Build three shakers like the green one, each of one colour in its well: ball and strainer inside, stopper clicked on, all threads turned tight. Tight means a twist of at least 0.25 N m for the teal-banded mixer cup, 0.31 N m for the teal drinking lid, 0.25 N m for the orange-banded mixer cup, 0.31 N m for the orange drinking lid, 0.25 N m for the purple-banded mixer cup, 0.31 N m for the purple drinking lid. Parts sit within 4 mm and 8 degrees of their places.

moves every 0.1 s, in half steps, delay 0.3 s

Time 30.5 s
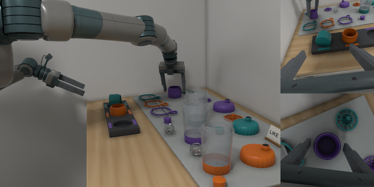C515 R548596607513593534593500464095e504507510 L432574561585550515518500402128e294565558

R497496498
R495494496
R493480492501498498500
R488466483
R475462463500494500500
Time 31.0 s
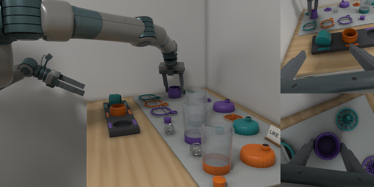C515 R548596607512593533593501464073e504508510 L432574561585550515518500402128e294565558

R460468441500490500500
R448476424499488502500
R436482407499486502500e560450407
R425484391499484502500
R415486375499482502500
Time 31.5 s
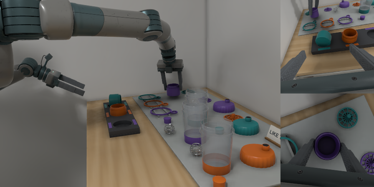C515 R545592602512593534594500467073e512501502 L432574561585550515517500402128e294565558

R406488364499480502500
R401490357499478502500
R399492353499478502500
R397492352499478502500e529492381 Le502500501
R397494352499478502500e521496385
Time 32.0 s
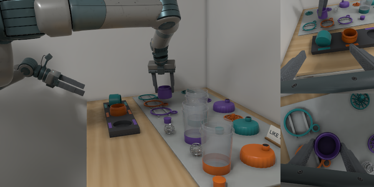C515 R528589578508593535598499479073e526491473 L432574561585550515517500402128e294565557

R397494352499478502500e516502385
R397496352499478502500e510510389
R399496353499478502500e506512388
R399496353499478502500e499514393
R400498354499478502500
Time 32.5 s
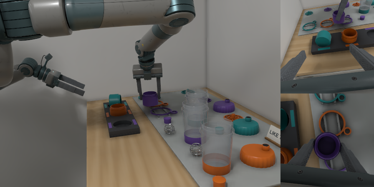C515 R509588551503593536600499493073e530490452 L432574561585550515517500402128e294565557

R402498358499478502500
R414498373497480500500
R432498399497484500500
R453498433
R474500465499494502500
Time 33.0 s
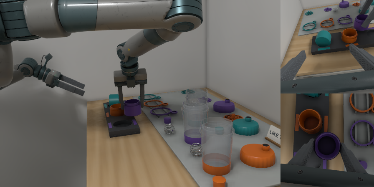C515 R488587521497593537600500508073e530493428 L432574561585550515517500402128e294565557

hold
hold
hold
hold
hold
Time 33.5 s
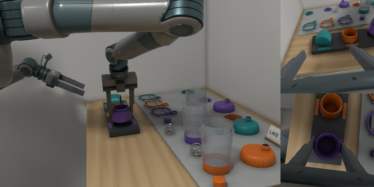C515 R479587507494593535599500516073e528495418 L432574561585550515517500402128e294565557

R498508499
R498520499
R498530499
R498536499
R498534499
R497530498
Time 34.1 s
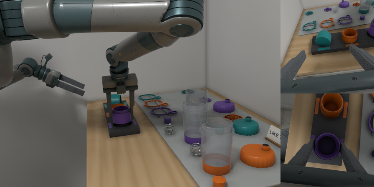C515 R479589507494593535599501516073e528495418 L432574561585550515518500402128e294565557

R497520498
hold
hold
hold
R498498499501500498519
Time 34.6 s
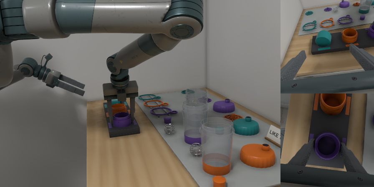C515 R479596507494593535599501516073e529496422 L432574561585550515518500402128e294565557

hold
hold
hold
R497494500
R497478500
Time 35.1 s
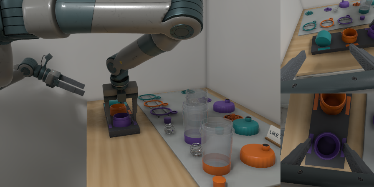C515 R479596507494593536599500516092e529496422 L432574561585550515518500402128e294565557

R501456498498500499500
R520424498496500499500
R544398496491500498500
R581396494487500497500
R613406492482500496512
R637420493480500497500
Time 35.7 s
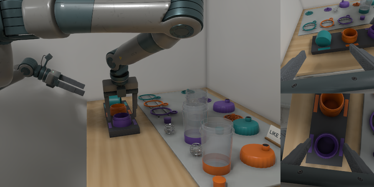C515 R480590507495594535599500516092e528495419 L432574561585550515517500402128e294565557

R650430493478500498500
R656438492477500497500
R659444492478500496500
R660448490478500496500
R663454490479500494500
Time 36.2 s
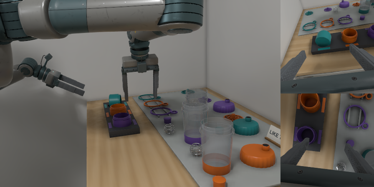C515 R507571506496598522599500516104e525493408 L432574561585550515518500402128e294565557

R660462490479500494500
R651472491479500494500
R623486492482502494500
R588498495486502495500
R549504495e505490529 Le503500500
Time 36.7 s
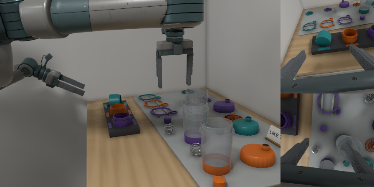C515 R540561503497600507599501516104e527491416 L432574561585550515518500402128e294565557

hold
hold
hold
hold
hold
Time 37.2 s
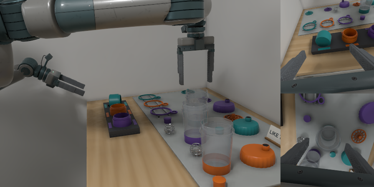C515 R555561502499600500599501516104e529489421 L432574561585550515518500402128e294565557

R499518502
R500536503
R499552502
R497556500
R497542500
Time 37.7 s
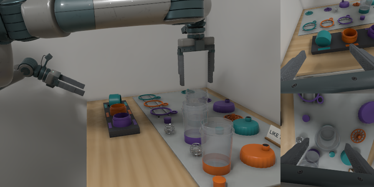C515 R555563503500600500599500516104e529489422 L432574561585550515518500402128e294565557

R497526500
hold
R497502498501500498460
R497498498500500500460
R497498498500500500460
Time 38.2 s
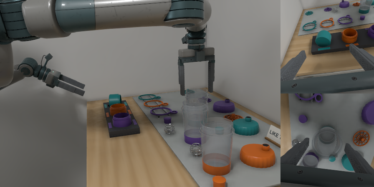C515 R555572503500600500599500515104e529490423 L432574561585550515518500402128e294565557

R497496498500500500490
R496494499500498500490
R494482501500494500490
R485466509500484500500
R455454531500452500500
R423452557500418500500
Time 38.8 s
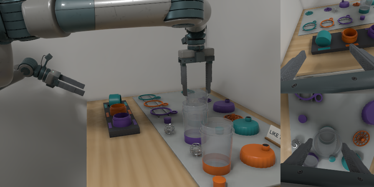C515 R555572503500600500599500516085e529490423 L432574561585550515518500402128e294565557

R393454579500388500500
R378460592500372500500e506476581
R368464598500364500500e505472595
R367466599500360500500e501470602
R365468598499360502500e497472612
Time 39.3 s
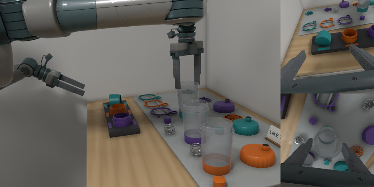C515 R543564513500600500579500561085e530488431 L432574561585550515518500402128e294565557

R365472598499360502500e492478618
R364474600500360503500e485478627
R364476600502358501500e478478630
R364478600502358501500e470478633
R364478600502360501500e460480639
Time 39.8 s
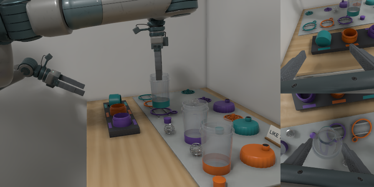C515 R519558532501600499501501600085e530483448 L432574561585550515518500402128e294565557

R364482600500360500500e453484638
R364484600500360500500e444488641
R370488596500366500500e436494638
R378492588502376501500e435498622
R404500568502402501500
